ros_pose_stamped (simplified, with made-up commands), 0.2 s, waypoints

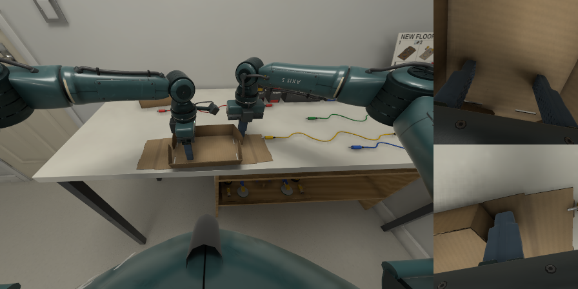R 525 -118 876, -1 0 -100, 2 -100 0, 0. L 474 63 864, 0 -1 -100, -100 -2 0, 70. Base. Camera 109 -5 1225, 72 -4 -69, -6 -100 0
right_pose: {position: {x: 0.5254, y: -0.1176, z: 0.8764}, orientation: {x: 1.000, y: 0.010, z: -0.004, w: 0.002}}
right_gripper: {position: 0.0000}
left_pose: {position: {x: 0.4740, y: 0.0630, z: 0.8638}, orientation: {x: 0.714, y: -0.700, z: 0.003, w: 0.001}}
left_gripper: {position: 0.0697}
base: {forward: 0.0000, left: 0.0000, turn_left: 0.000}

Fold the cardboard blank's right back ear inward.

right_pose: {position: {x: 0.5235, y: -0.0624, z: 0.8714}, orientation: {x: 0.996, y: 0.010, z: -0.091, w: 0.002}}
right_gripper: {position: 0.0002}
left_pose: {position: {x: 0.4739, y: 0.0629, z: 0.8521}, orientation: {x: 0.714, y: -0.700, z: 0.004, w: 0.003}}
base: {forward: 0.0001, left: -0.0001, turn_left: 0.000}
